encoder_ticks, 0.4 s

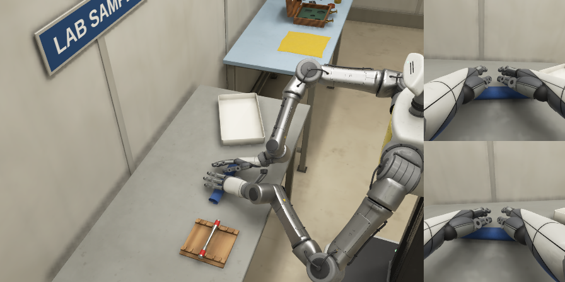R joints 99 14 -109 87 -160 51 -17, 667 185 10, 27 62 -74, 96 -18 20, 39, tips 30 105 101, 29 155 105, 5 165 110, -21 155 107. L joints 20 42 -31 114 22 -45 75, 669 187 10, 27 -62 -74, -96 -19 -19, 39, tips 30 -104 101, 29 -155 104, 4 -165 110, -21 -154 108. Torso joints 689. Base. Camera 211 1315 1305, 33 -68 -66, -92 -39 -5
3176,2204,805,3039,232,2634,1852,39,30,105,101,29,155,105,5,165,110,-21,155,107,2273,2530,1691,3343,2303,1532,2903,39,30,-104,101,29,-155,104,4,-165,110,-21,-154,108,689,0,0,2048

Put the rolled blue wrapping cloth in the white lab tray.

3287,2215,726,2997,483,2509,1657,39,30,104,102,29,155,105,4,166,110,-19,156,105,2378,2626,1638,3350,2399,1421,2862,40,30,-104,101,29,-155,104,4,-165,110,-19,-156,106,690,0,0,2048
